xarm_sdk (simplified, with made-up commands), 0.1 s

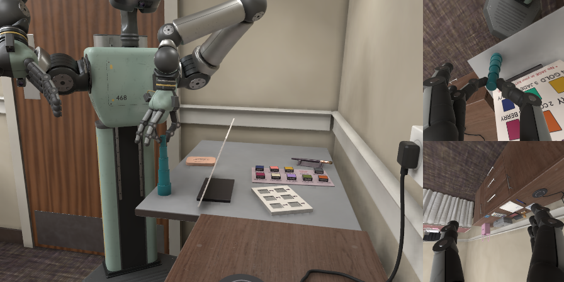R 560 -342 332, 64 -1 -77, 0 100 -1, 126, tips 0 -75 145, 23 74 147, 0 74 147, -23 74 147. L 336 27 182, 3 -8 -100, -34 94 -8, 10, tips 0 12 142, 23 -78 145, 0 -15 146, -23 -77 145. Base. Camera 1338 -284 440, -88 41 -25, 42 91 1
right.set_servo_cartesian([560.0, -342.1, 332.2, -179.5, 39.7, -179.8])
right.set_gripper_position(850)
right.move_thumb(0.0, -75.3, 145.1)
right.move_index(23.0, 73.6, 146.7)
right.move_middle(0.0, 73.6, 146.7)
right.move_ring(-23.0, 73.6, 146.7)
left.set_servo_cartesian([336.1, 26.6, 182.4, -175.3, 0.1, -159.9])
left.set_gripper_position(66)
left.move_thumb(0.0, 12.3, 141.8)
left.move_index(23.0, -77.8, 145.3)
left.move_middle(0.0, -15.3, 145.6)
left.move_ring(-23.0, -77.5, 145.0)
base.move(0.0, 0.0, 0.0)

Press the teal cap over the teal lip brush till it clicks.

right.set_servo_cartesian([560.7, -342.3, 332.5, -179.6, 39.7, -179.9])
left.set_servo_cartesian([336.7, 26.0, 187.6, -175.6, 0.1, -159.8])
left.set_gripper_position(0)
left.move_thumb(0.0, -19.8, 120.6)
left.move_index(23.0, -77.7, 145.4)
left.move_middle(0.0, 34.8, 105.2)
left.move_ring(-23.0, -77.3, 145.0)
base.move(-0.1, -0.2, 0.0)
